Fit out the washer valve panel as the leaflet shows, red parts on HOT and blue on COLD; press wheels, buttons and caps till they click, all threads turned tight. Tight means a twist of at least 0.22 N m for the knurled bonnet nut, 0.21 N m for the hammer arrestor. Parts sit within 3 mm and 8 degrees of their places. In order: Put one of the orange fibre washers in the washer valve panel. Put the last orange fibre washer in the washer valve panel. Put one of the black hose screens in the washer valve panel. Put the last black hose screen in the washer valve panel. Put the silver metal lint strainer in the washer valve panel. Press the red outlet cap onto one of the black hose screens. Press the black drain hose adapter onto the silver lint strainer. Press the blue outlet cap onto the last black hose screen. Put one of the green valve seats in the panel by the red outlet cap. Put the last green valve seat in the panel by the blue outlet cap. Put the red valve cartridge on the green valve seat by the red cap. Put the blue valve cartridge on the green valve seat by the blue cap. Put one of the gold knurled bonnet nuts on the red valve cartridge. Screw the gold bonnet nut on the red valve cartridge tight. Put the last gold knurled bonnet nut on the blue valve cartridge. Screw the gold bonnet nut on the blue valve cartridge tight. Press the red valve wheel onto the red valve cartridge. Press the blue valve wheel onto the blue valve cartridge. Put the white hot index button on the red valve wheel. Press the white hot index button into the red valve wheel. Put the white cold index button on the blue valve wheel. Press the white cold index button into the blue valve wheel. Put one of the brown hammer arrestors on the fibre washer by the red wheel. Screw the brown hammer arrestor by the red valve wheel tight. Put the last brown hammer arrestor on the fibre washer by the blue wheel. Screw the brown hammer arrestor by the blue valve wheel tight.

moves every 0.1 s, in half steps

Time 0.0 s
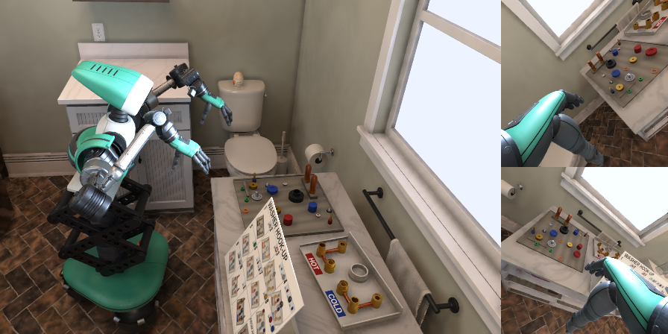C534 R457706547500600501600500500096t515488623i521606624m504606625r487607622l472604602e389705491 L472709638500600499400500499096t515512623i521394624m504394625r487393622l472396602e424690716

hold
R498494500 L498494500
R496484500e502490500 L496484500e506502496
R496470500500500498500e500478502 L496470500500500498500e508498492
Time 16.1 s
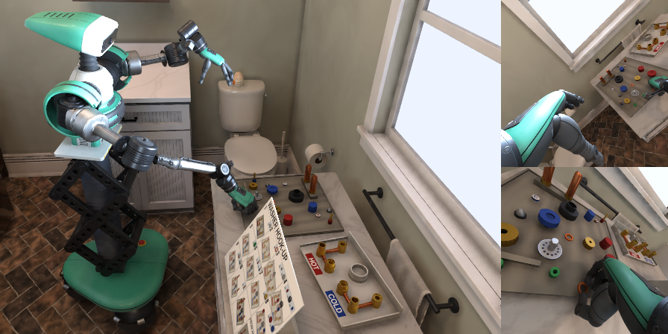C534 R507771564500600500598500479008t518530606i518563608m506543571r490540564l479539557e420683528 L472664638499600499400499499096t515512623i521394624m504394625r487393622l472396602e421661705

Rt500503499m500500497r500500497l501501497
Rm500500497r500500497
Rm500500497l500500498
Rm500500497r500500497l500500498
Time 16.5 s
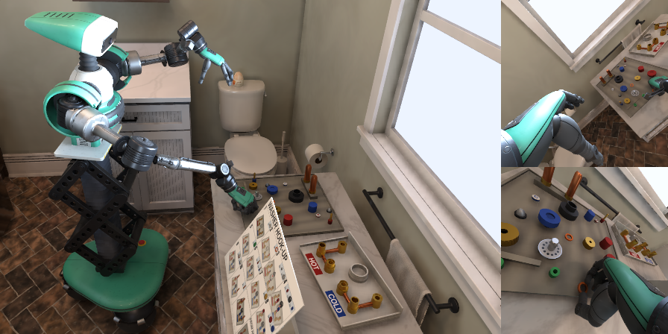C534 R507771564500600500598500479008t518531606i518563607m506544568r490540561l479540555e420683528 L472664638499600499400499499096t515512623i521394624m504394625r487393622l472396602e421661705

R496496490
R484484474m500500497r500501498l500501498
R469470452
R457456432i500495499m500501498l500501499
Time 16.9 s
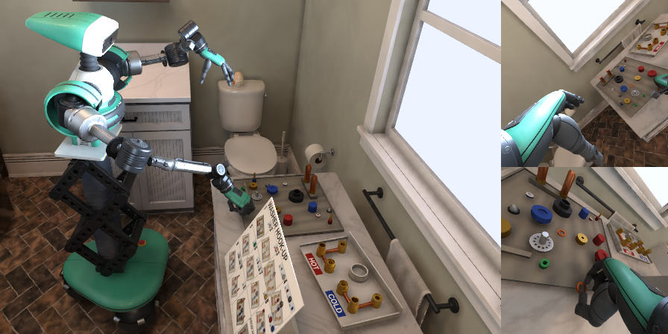C534 R503767556500600500598500479008t518531606i518563607m506544565r490541558l479540553e416680521 L472664639499600499400499499096t515512623i521394624m504394625r487393622l472396602e421661705

R449448419500502500500r499501499
R443448415500508500500e435460423
R441448413502514502500e431462431
R443446413502520502500
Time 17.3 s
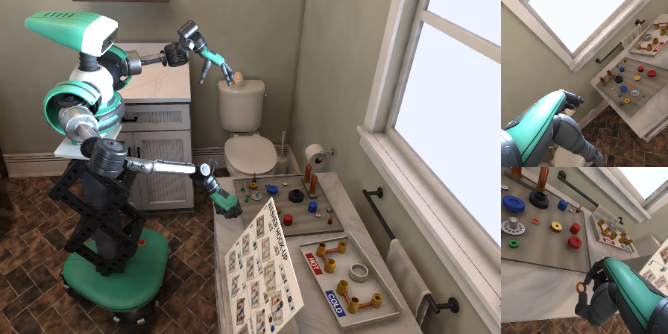C534 R491755538501600500596499471008t518531606i518562608m506545564r490542558l478541552e403672505 L472664638499600499400499499096t515512623i521394624m504394625r487393622l472396602e421661705

R443446413500526502500
R443448411500528502500
R443448411500530502500
R441448411500532502500
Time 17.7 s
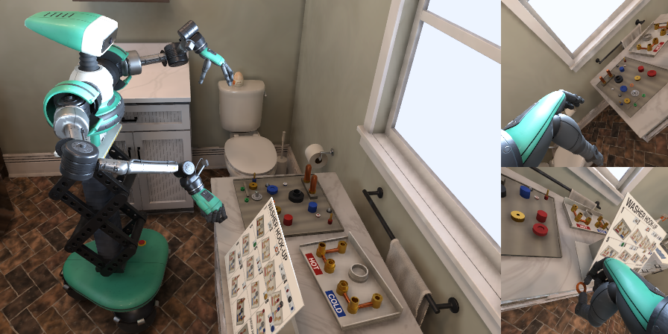C534 R478744518500600500587500451008t518531606i518562608m506545564r490542558l478541552e386668494 L472664638499600499400499499096t515512623i521394624m504394625r487393622l472396602e421661705

R441446413500532502500
R443446413500532502500
R443448411498534502500
R441448411498534502500
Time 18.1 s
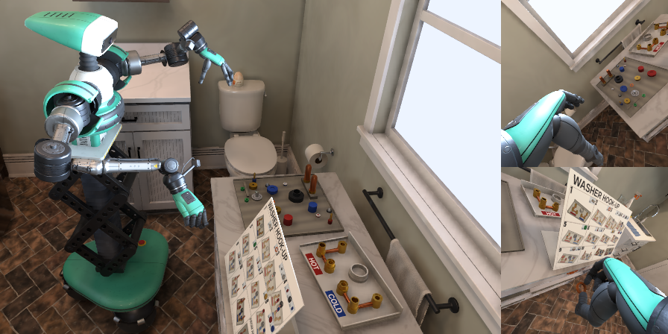C534 R465733499500600500573500432008t518531606i518562608m506545564r490542558l478541552e369667489 L472664638499600499400499499096t515512623i521394624m504394625r487393622l472396602e421661705

R441446413500532500500
R441446413500532500500
R441446415500532502500e444506501
R441446415500532502500e450510505
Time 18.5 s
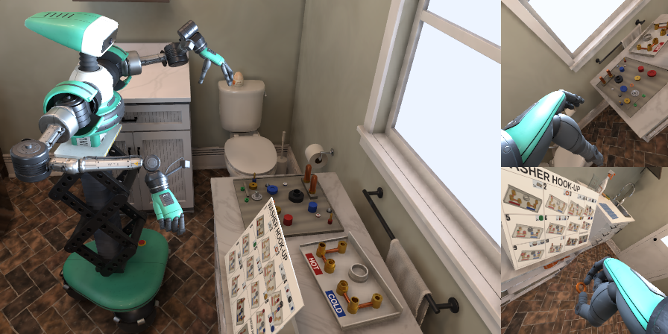C534 R452721480500600501554500416008t518531606i518562608m506545564r490542558l478541552e355667488 L472664638499600499400499499096t515512623i521394624m504394625r487393622l472396602e421661705

R441446415500532502500e454510504
R439446417498530502500e458506504
R437448417498530502500e464510506
R437446417500528500500
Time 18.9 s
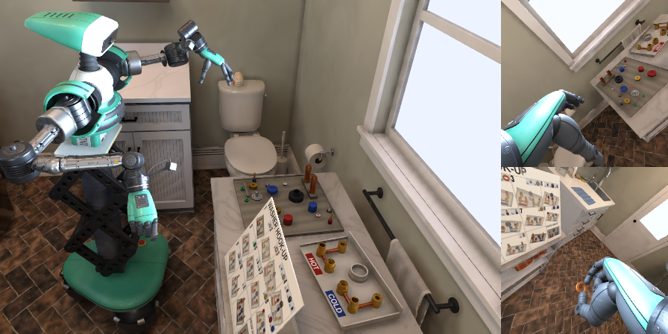C534 R438709462500600501534501406008t518531606i518562608m506545564r490542558l478541552e345669489 L472664638499600499400499499096t515512623i521394624m504394625r487393622l472396602e421661705

R437446417500524500500
R435448419498516502500t501502499m500500501r500501500
R435450419498510502500i501495497
R435456417
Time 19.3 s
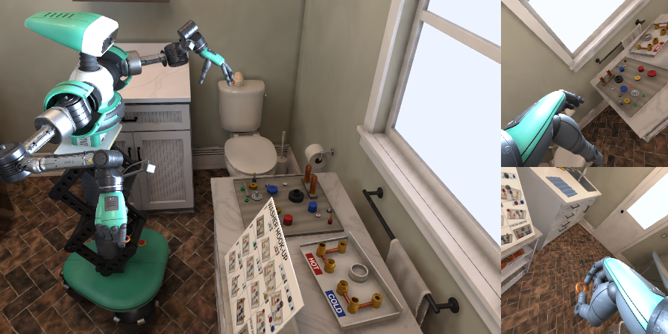C534 R424698444499600501523501403008t518530607i518562608m506545565r490542558l478541552e339670490 L472664638499600499400499499096t515512623i521394624m504394625r487393622l472396602e421661705

R439468421
R449486429m500500499
R461502442e492506504
R478516464e496510502
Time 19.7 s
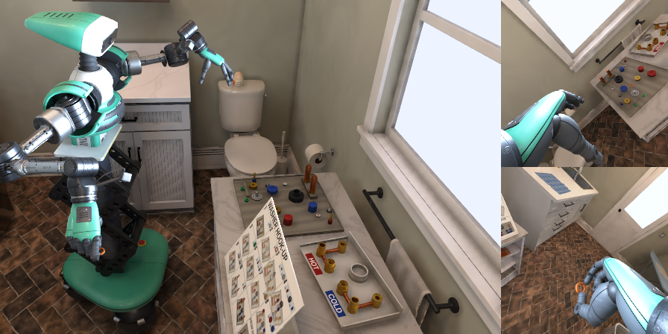C534 R413696429499600501523501403008t519530607i518562608m506545564r490542558l478541552e335671491 L472664638499600499400499499096t515512623i521394624m504394625r487393622l472396602e421661705

R490520482
hold
hold
hold
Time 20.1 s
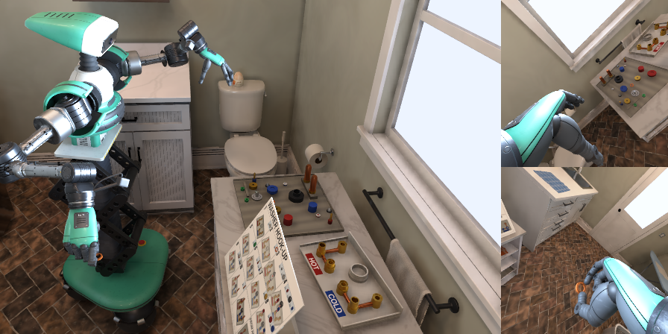C534 R413698428499600500523500403008t519530607i518562608m506545564r490542558l478541552e334672492 L472664638499600499400499499096t515512623i521394624m504394625r487393622l472396602e421661705

hold
R500500500
B500498502
B499496506
B497492511
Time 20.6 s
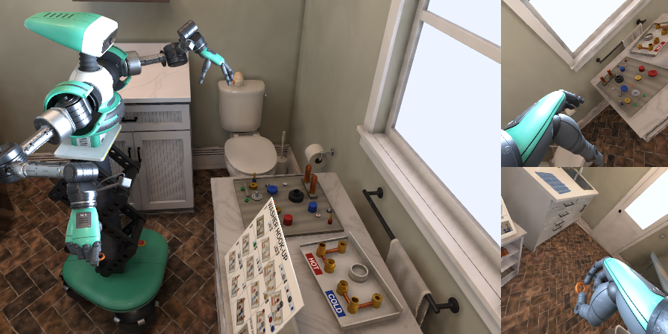C534 R415698428499600500524500403008t519530607i518562608m506545564r490542558l478541552e335672491 L471664639499600499400499498096t515512623i521394624m504394625r487393622l472396602e420661705

B496488516
B495485521
Rt499503498i501496498 B495482526
B494478530
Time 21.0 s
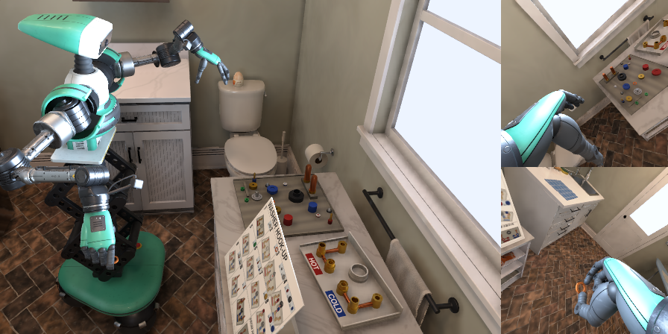C534 R425698426499600500531500405008t518530607i518562608m506545564r490542558l478541552e341672484 L467664640499600499400499491096t515512623i521394624m504394625r487393622l472396602e413661703

B493475534
B492473538
B491470542
B491467546
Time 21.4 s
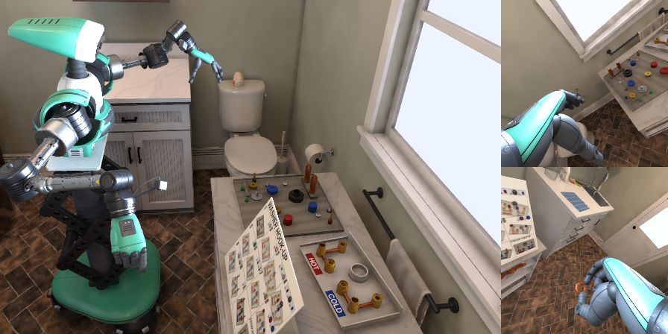C534 R445698424499600500542500409008t518531607i518562608m506545564r490542558l478541552e353672472 L460664642499600499402499479096t515512623i521394624m504394625r487393622l472396602e399661697

B491464549
B490462552
B489460555
B489458558
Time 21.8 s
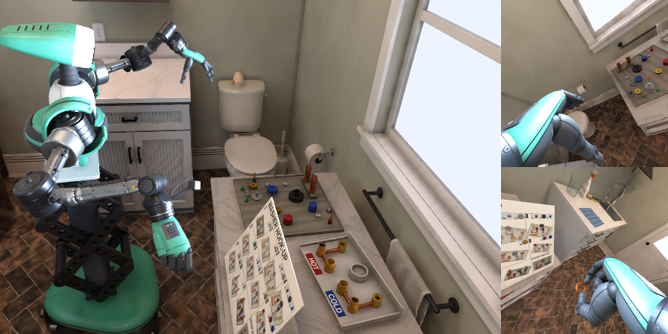C534 R471698424499600500556500417008t518531607i518562608m506545564r490542558l478541552e372672457 L451664642500600499407499463096t515512623i521394624m504394625r487393622l472396602e382661688

B489457560
B488455562
B488454563
B488453564
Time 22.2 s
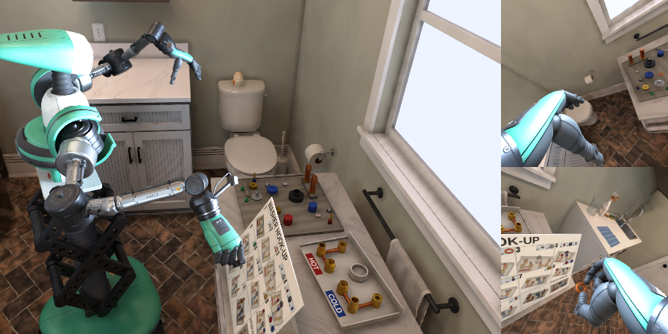C534 R501698431499600500571500430008t518531607i518562608m506545564r490542558l478541552e398672445 L440664641500600499416499446096t515512623i521394624m504394625r487393622l472396602e364661673

B488453565
B488452566
B488452566
B488453566
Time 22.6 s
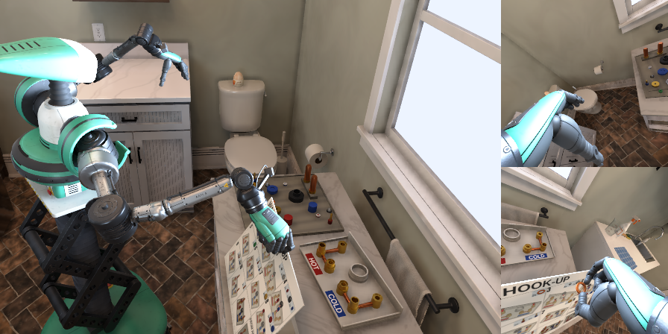C534 R531698444499600500584500445008t518531607i518562608m506545564r490542558l478541552e427672437 L429664637500600499428499430096t515512623i521394624m504394625r487393622l472396602e348661653

B488453565
B488454564
B488455562
B488456561
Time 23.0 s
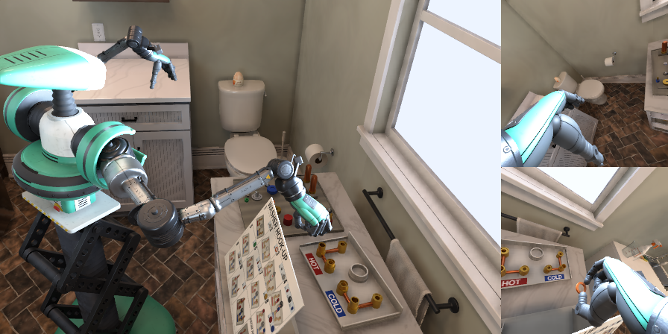C534 R556698462499600499593500462008t518531607i518562608m506545564r490542558l478541552e456672435 L419664632500600499443499418096t515512623i521394624m504394625r487393622l472396602e336661632

B489457559
B489459557
B489461553
B490463550
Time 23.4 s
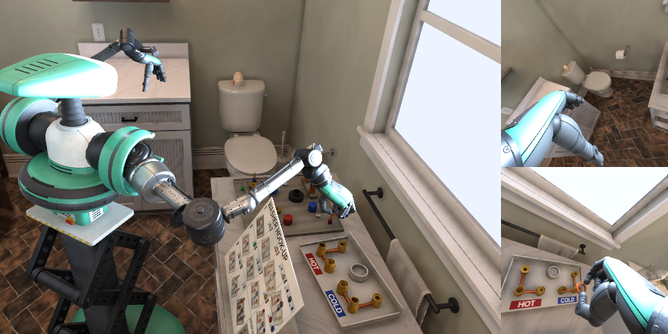C534 R576698481500600499598500479008t518531607i518562608m506545564r490542558l478541552e482672438 L411664625500600499458499409096t515512623i521394624m504394625r487393622l472396602e330661611

B491466548
B491469545
B492471540
B493474536
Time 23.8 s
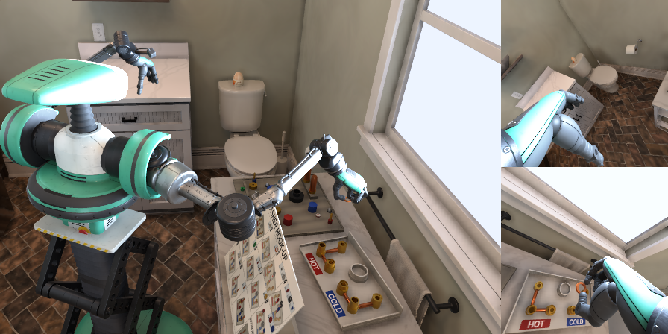C534 R588698499500600499600500492008t518531607i518562608m506545564r490542558l478541552e501672443 L406664620500600499470499405096t515512623i521394624m504394625r487393622l472396602e327661594

B493477532
B494480527
B495483523
B496487519
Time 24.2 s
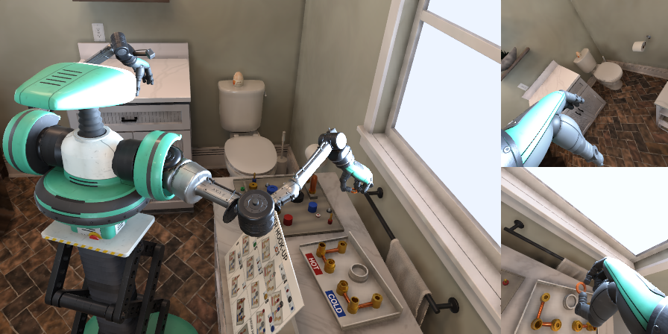C534 R595699510500600499600500500008t518531607i518562608m506545564r490542558l478541552e513672448 L404664616500600499478499402096t515512623i521394624m504394625r487393622l472396602e327661583

B497491514
B498494508
B499497504
hold
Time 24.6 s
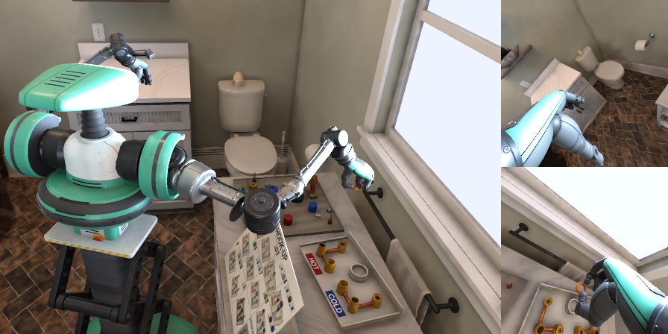C534 R596698513500600499600500502008t518531607i518562608m506545564r490542558l478541552e517672450 L403664615500600499480499402096t515512623i521394624m504394625r487393622l472396602e327661580

hold
hold
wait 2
E496501
E478506
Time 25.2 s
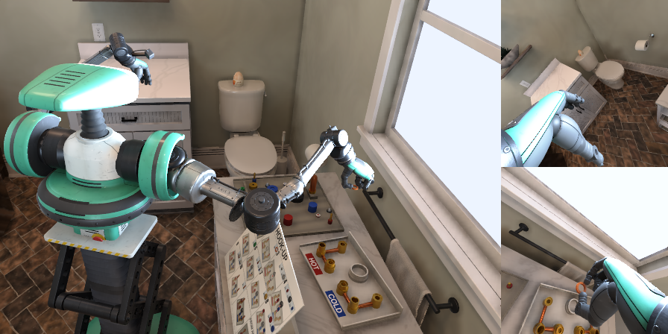C534 R596698513500600499600500502008t518531607i518562608m506545564r490542558l478541552e517672450 L403664615500600499480499402096t515512623i521394624m504394625r487393622l472396602e327661580

E450515
E417525
E387534
E365541
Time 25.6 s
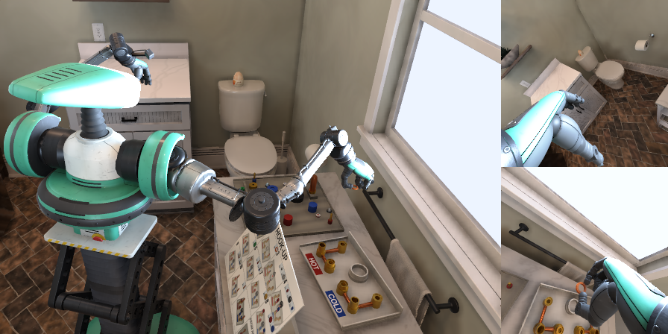C534 R596698513500600499600500502008t518531607i518562608m506545564r490542558l478541552e517672450 L403664615500600499480499402096t515512623i521394624m504394625r487393622l472396602e327661580

E352544
E349545
E357543
E376537
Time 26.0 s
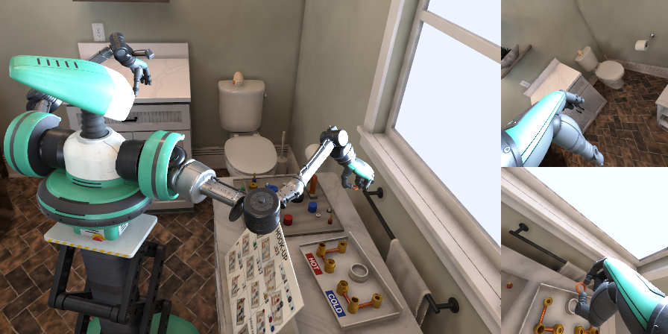C534 R596698513500600499600500502008t518531607i518562608m506545564r490542558l478541552e517672450 L403664615500600499480499402096t515512623i521394624m504394625r487393622l472396602e327661580

E405529
E439518
hold
hold
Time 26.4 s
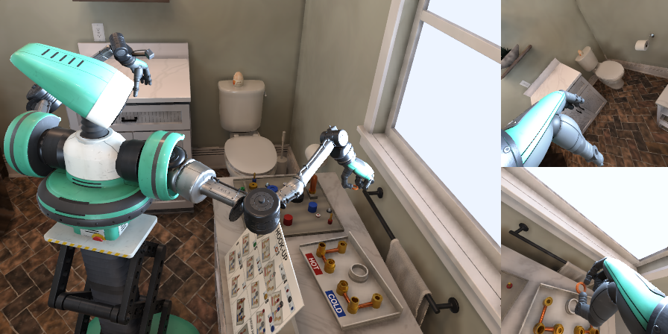C534 R596698513500600499600500502008t518531607i518562608m506545564r490542558l478541552e517672450 L403664615500600499480499402096t515512623i521394624m504394625r487393622l472396602e327661580

hold
hold
Rt501504498i500496499
hold
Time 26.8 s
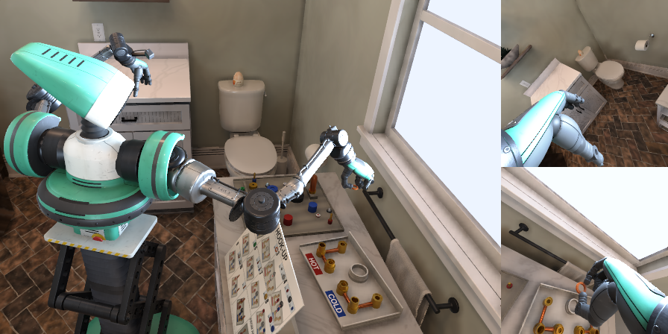C534 R596698513500600499600500502008t518531607i518562608m506545564r490542558l478541552e517672450 L403664615500600499480499402096t515512623i521394624m504394625r487393622l472396602e327661580

hold
R503500490
R507502478
R505532480
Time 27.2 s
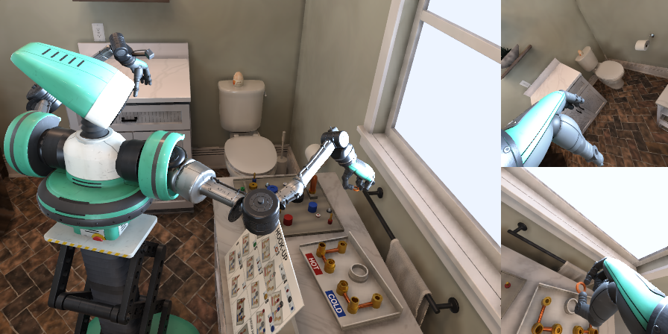C534 R597699511500600499600500502008t518531607i518562609m506545564r490542558l478541552e517672449 L403664615500600499480499402096t515512623i521394624m504394625r487393622l472396602e327661580

R500572494500502500500
R498596504500504500500
R495606510500504500500e496512498
R495608510502504500500
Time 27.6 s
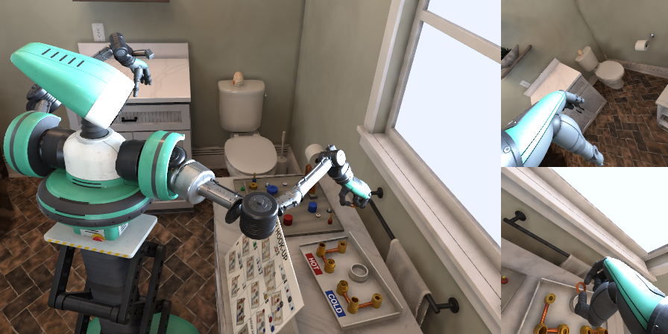C534 R596718511500600499600500500008t518531607i518562609m506545564r490542558l478541552e515674447 L403664615500600499480499402096t515512623i521394624m504394625r487393622l472396602e327661580

R496606508502504500500
R498606504500504500500
R498604502500504500500e509504517
R498594500e509508519
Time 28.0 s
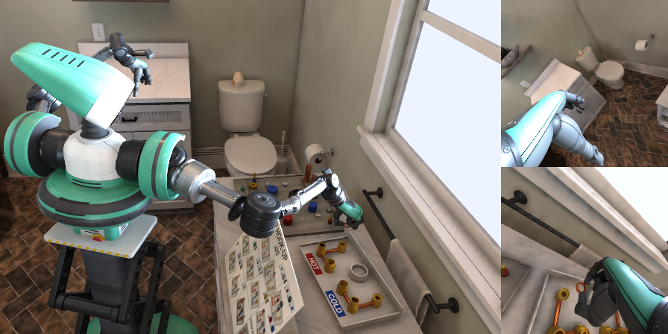C534 R596741512499600499600501497008t518531607i518562609m506545564r490542558l478541552e517674450 L402664615500600499480499402096t515512623i521394624m504394625r487393622l472396602e327661580

R500582500e509504519
R500564502e511498521
R498554498e509502519
R500530502
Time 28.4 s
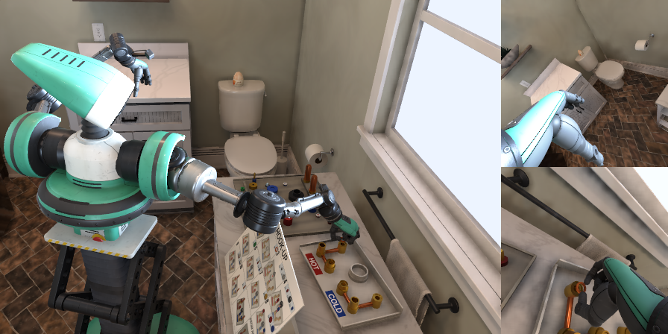C534 R596757513499600499600501497008t518531607i518562609m506545564r490542558l478541552e519675454 L403664615500600499480499402096t515512623i521394624m504394625r487393622l472396602e327661580

hold
hold
hold
hold
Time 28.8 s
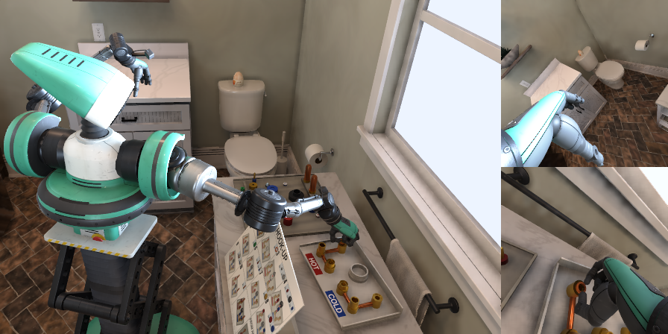C534 R596758513499600500600500496008t518531607i518562609m506545564r490542558l478541552e520675455 L403664615500600499480499402096t515512623i521394624m504394625r487393622l472396602e327661580

R500502498
R502504496
R504506498
R502508500t500502499i501496498
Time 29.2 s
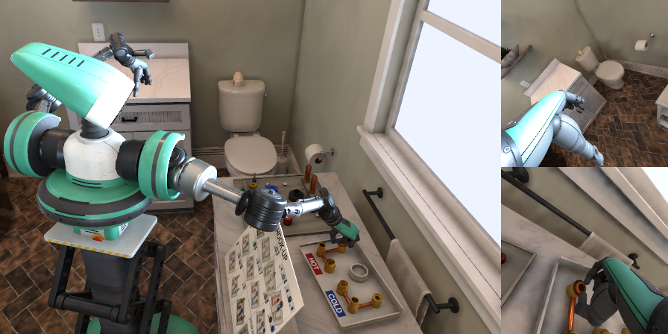C534 R596760512499600499600500497008t518531607i518562609m506545564r490542558l478541552e520675455 L403664615500600499480499402096t515512623i521394624m504394625r487393622l472396602e327661580

Rt500501499i500498499
Rt500499500i500501500
hold
Rt500498500i500502500
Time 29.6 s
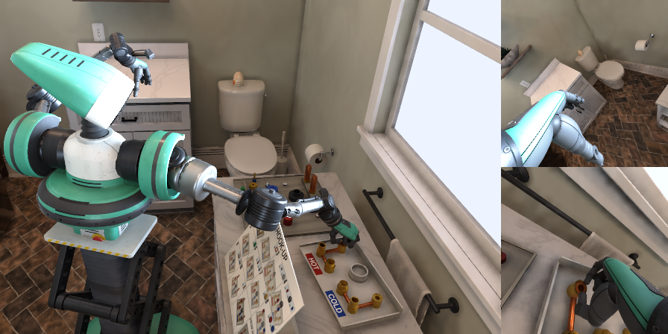C534 R596760512500600499600500496009t518530606i518563609m506545564r490542558l478541552e520675456 L403664615500600499480499402096t515512623i521394624m504394625r487393622l472396602e327661580

Rt499495500i499506500m500499503r500500502l500500502
Rt499494500i499507499m500500506r500499504l501498503
Rt499496500i499505499m500500506r500500504l501498505
Rm500500506r500501503
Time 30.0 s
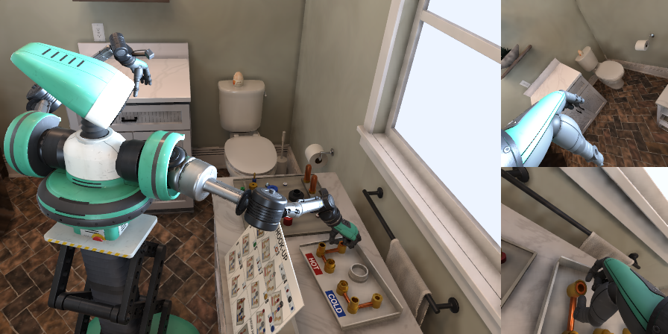C534 R596760512499600499600500496018t517524606i517570608m506544570r490542562l479539556e520675456 L403664615500600499480499402096t515512623i521394624m504394625r487393622l472396602e327661580

Rm500499505r500500502l500500504
Rr500500502l500500502
Rm500500502l500500502
Rr500499501
Rr500499501
hold
Rt500499500r500499501
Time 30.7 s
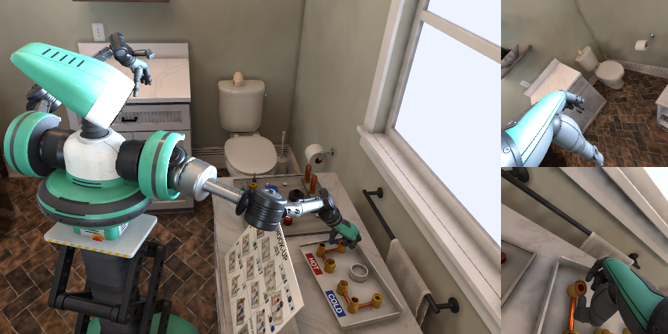C534 R596760512499600499600500496017t517524606i517570608m506543574r490541565l478539560e520675456 L403664615500600499480499402096t515512623i521394624m504394625r487393622l472396602e327661580

R493488510
R483470523r500499501
R461462546500498500500
R442464569500496500500
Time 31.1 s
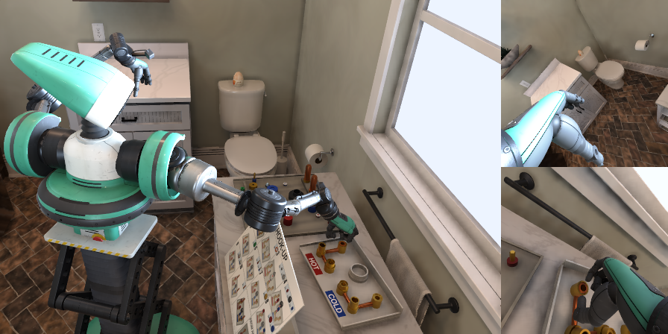C534 R594756516500600499600500496018t517524606i517570608m506543574r490540566l478539560e520674455 L403664615500600499480499402096t515512623i521394624m504394625r487393622l472396602e327661580

R429474584500488500500
R425482588500478500500e507500516
R421490588500472500500e509500521
R421494590500468500500
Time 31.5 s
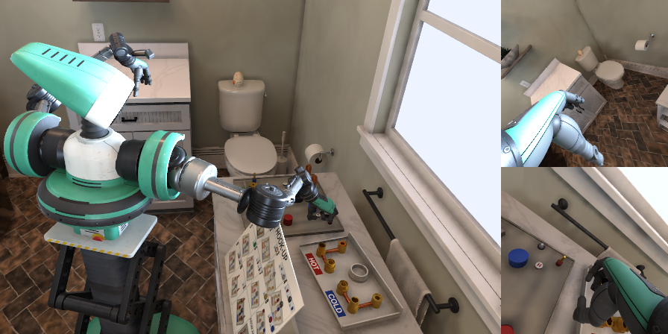C534 R576751537500600500599500511018t517524606i517570608m506543574r490540566l478539560e521673459 L403664615500600499480499402096t515512623i521394624m504394625r487393622l472396602e327661580

R421500588500468502500
R421502590502468502500
R419504588502466500500
R421508588500466500500
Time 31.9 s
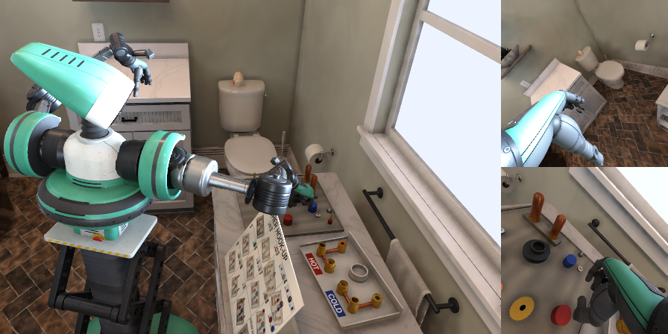C534 R559751556500600500593500536018t517524606i517570608m506543574r490540566l478539560e525671468 L403664615500600499480499402096t515512623i521394624m504394625r487393622l472396602e327661580

R421514586500468500500
R423520584500472500500
R432526572500476500500
R445532559502482502500
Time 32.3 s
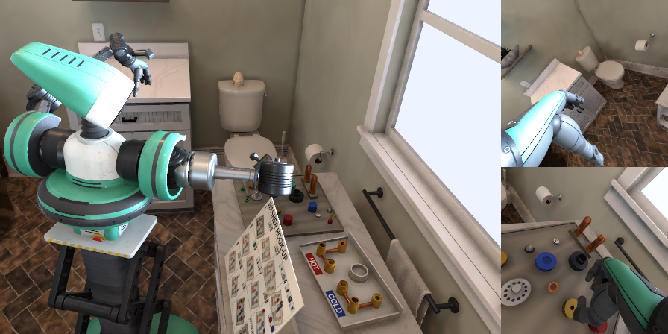C534 R542756574501600499583500555018t517524606i517570608m506543574r490540566l478539560e527668485 L403664615500600499480499402096t515512623i521394624m504394625r487393622l472396602e327661580

R464534540502490502500
R479532523
R491522510
hold
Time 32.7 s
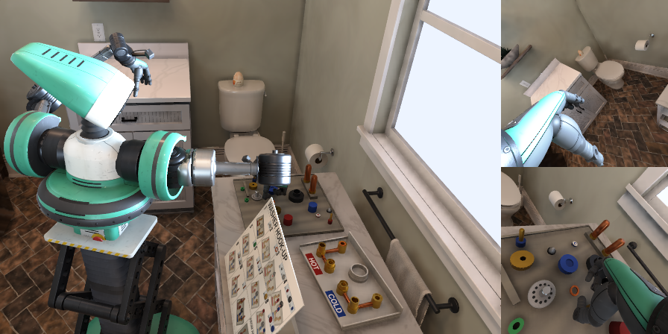C534 R537762581500600500581500559018t517524606i517570608m506543574r490540566l478539560e527669494 L403664615500600499480499402096t515512623i521394624m504394625r487393622l472396602e327661580

R500500498
hold
hold
hold
